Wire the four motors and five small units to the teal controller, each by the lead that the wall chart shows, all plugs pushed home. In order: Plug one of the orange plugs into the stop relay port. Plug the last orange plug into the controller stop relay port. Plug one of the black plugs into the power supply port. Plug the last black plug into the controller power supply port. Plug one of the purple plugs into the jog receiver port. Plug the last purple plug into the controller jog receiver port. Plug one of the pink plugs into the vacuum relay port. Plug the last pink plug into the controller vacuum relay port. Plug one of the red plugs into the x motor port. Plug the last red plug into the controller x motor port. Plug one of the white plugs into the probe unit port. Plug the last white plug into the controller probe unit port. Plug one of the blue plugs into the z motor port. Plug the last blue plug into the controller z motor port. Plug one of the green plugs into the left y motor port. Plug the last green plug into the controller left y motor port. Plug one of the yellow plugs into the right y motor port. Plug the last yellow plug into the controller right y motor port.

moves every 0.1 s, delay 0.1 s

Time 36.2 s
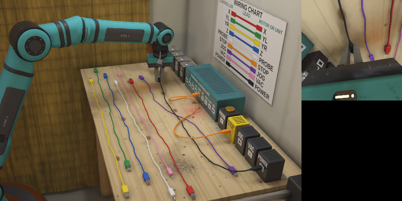C528 R509675629497599515401500485012

R524474448500533500500
R528483442500534499500
R530490439500534499500
R530494438500534499500
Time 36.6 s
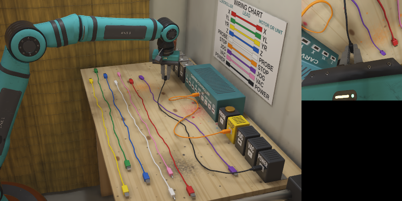C528 R517667612503599515403499522012

R530496438499535499500
R530496438499535499500
R530496438499535500500
R530496438500535500500
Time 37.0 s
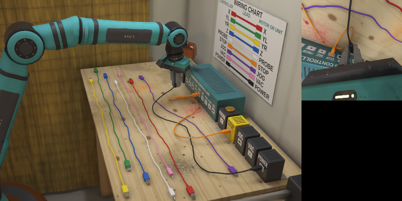C528 R529666589509599512423500563012

R530497438500534500500
R530500441499533499500
R530503445499532499500
R530510456499528499500
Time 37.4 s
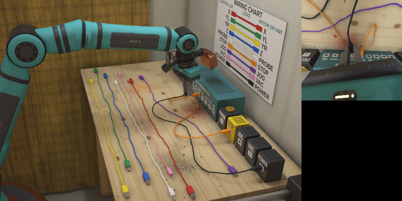C528 R538666571512599508449499586012

R528517467499523500500
R523522482499514500500
R517522492
R509514499
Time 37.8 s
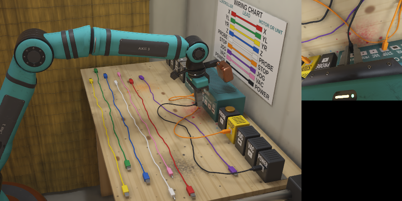C528 R548673560514599504473500596012

hold
hold
hold
R499499500
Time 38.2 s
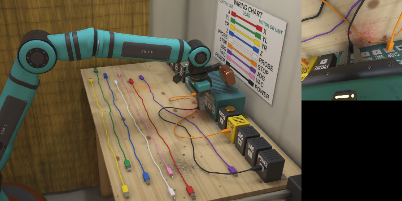C528 R549675561514599504473500596012

hold
hold
R499499500
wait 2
R502499501
R505499502
R507499503
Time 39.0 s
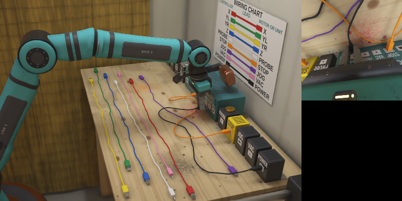C528 R550675561514599504473500596012

R508499503
R508499503
R508499502
R509499503
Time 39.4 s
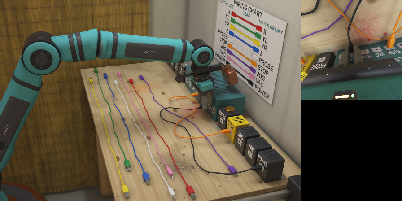C528 R552675562514599504473500596012

R508500503
R507500503
hold
R500500501501500498500
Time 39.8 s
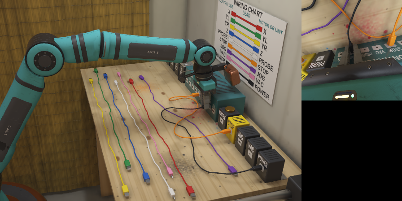C528 R554675562513599503473500596012

R498500500
hold
hold
R498499500
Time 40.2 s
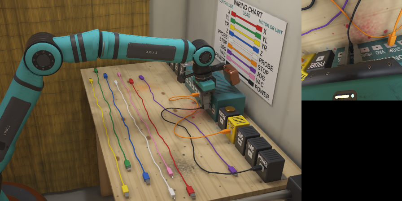C528 R554675562515599504473500596012

hold
hold
R498499500500500500510
R498499500500500500507
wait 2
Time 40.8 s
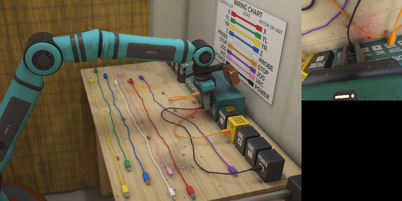C528 R554675562515599504473500596019

R498493499500501500505
R496482498500502500500
R494470491500507500500
R492463479500514500500
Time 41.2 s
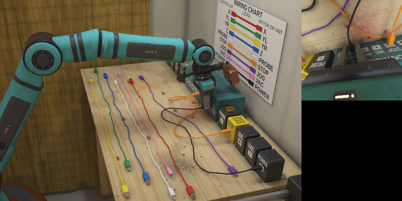C528 R553672562515599504475500597024

R492466462500522499500
R492476446500528499500
R492486433500532499500
R493493427500534499500
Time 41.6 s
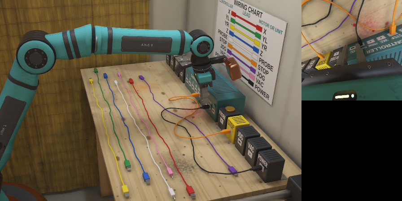C528 R551663552516599501495500600024

R496497425500534499500
R499498425499534499500
R504499425499534499500
R510499426498534499500
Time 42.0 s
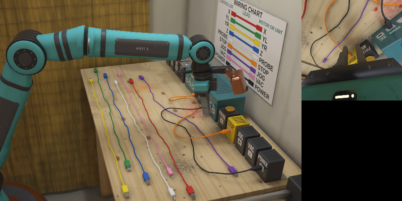C528 R549661527516599495534499594024

R516500426498534499500
R521500428498534499500
R524501431498533499500
R523505437499531499500
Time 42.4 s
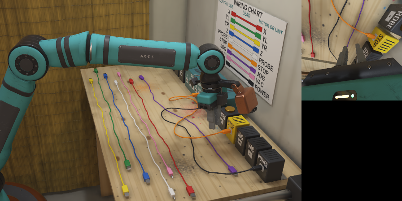C528 R554661503514598488568500573024

R520511446499528500500
R516518457498524500500
R511523470498518500500
R506525483499511500500
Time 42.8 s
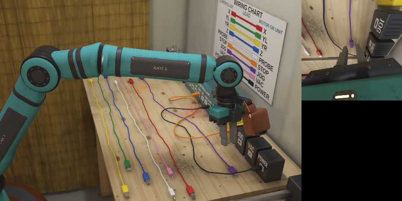C528 R561664483509598484589500546024

R502520491499505500500
hold
hold
hold
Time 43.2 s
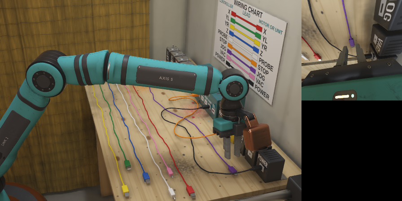C528 R563672478507598482593500537024

hold
R499499501
hold
R499499502
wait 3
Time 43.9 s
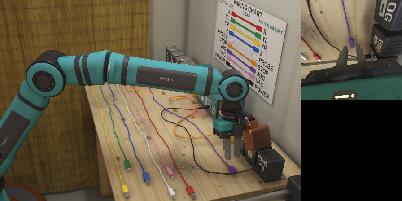C528 R563672478507598481593500537024

R500510498500501499500
R500521495500502499500
R501528493
R501525494500501500500
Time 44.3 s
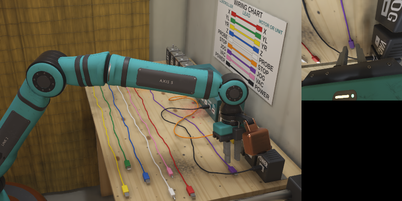C528 R564677477507598481594500535024

R500516497
R499510499
R499504500
R499500500500500500476
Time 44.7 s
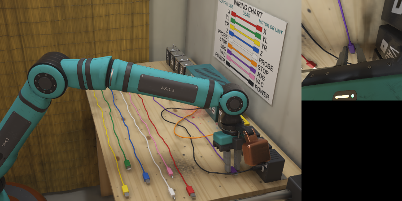C528 R564683476507598481594500535024

hold
hold
R499498501
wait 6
R498487503500496500500
R498477505500491500500
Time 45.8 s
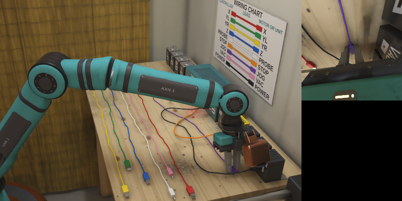C528 R564683476507598481594500535016

R497468507500482500500
R497468508500474500500
R497471509500468500500
R497471512500465499500
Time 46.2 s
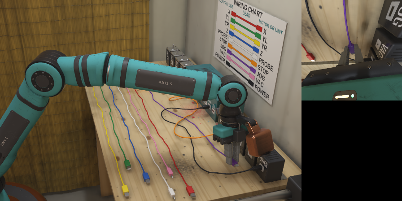C528 R563675478509598483586501550016

R498474516500465499500
R498477520500465499500
R499483525500465500500
R498486527501465500500
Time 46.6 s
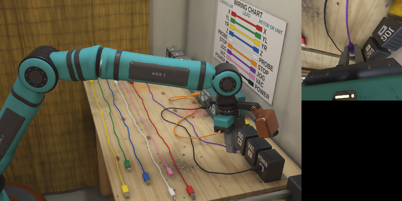C528 R563666483517598489555501584016

R496491529501465500500
R495496529501465500500
R496503528500465500500
R498509526500466500500
